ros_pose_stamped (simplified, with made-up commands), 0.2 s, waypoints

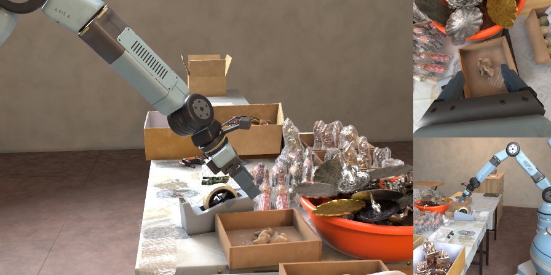R 720 587 895, 43 45 -78, 72 -69 0, 83. Camera 1402 -333 1306, -64 72 -25, 75 66 -1
pose: {position: {x: 0.7203, y: 0.5875, z: 0.8955}, orientation: {x: -0.869, y: -0.370, z: -0.302, w: 0.129}}
gripper: {position: 0.0829}

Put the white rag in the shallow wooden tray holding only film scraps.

pose: {position: {x: 0.7012, y: 0.5669, z: 0.9261}, orientation: {x: -0.870, y: -0.371, z: -0.300, w: 0.126}}
gripper: {position: 0.0939}
